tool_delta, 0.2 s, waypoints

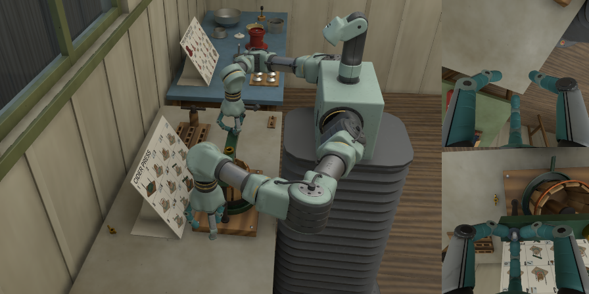R 25 951 1384, 0 100 0, -65 0 -76, 20, tips 0 -20 132, 14 8 132, -15 8 132. L -56 880 820, 0 100 0, 69 0 72, 53, tips 0 35 147, 30 -18 146, -30 -17 147. Base. Camera 1926, -1 60 80, 100 2 0

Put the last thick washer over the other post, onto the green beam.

R500499498500500500505t500497500i503502500m497501500 L500500500500500500501t500500500i500500500m500500500 B500500500
